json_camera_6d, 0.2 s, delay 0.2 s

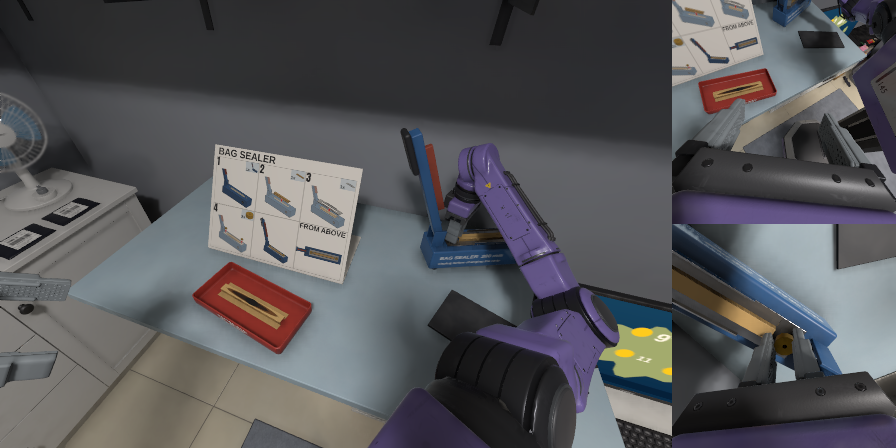R 314 27 756, 1 76 65, -67 49 -56, 24. L -315 108 310, 69 22 69, 50 54 -68, 94. Base. Camera 1451, 0 -76 -65
{"right": {"position": [0.314, 0.027, 0.756], "rotation": [0.742, 0.430, -0.514, -0.670, 0.491, -0.557], "gripper": 0.024}, "left": {"position": [-0.315, 0.108, 0.310], "rotation": [0.523, -0.811, -0.261, 0.498, 0.540, -0.678], "gripper": 0.094}, "base": [0.000, 0.000, 0.000]}

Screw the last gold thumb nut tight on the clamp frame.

{"right": {"position": [0.316, 0.025, 0.757], "rotation": [0.999, 0.019, -0.040, -0.043, 0.657, -0.753], "gripper": 0.039}, "left": {"position": [-0.315, 0.109, 0.309], "rotation": [0.523, -0.811, -0.263, 0.498, 0.541, -0.677], "gripper": 0.094}, "base": [0.000, 0.000, 0.000]}
